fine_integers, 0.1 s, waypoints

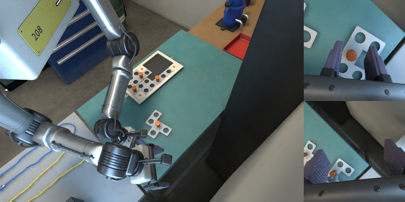R 346 -233 209, 55 15 -82, 26 -97 0, 94. L 241 -139 75, 52 -8 -85, -15 -99 0, 40. Base. Camera 420 -377 820, -18 52 -83, 98 14 -12
34620,-23279,20903,-28929,-3836,-9152,9400,24097,-13873,7491,29749,-2263,8490,3980,0,0,0

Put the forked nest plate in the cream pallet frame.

34616,-23267,20964,-28926,-3833,-9149,9400,24018,-13812,3904,29750,-2274,8485,3980,6,7,1
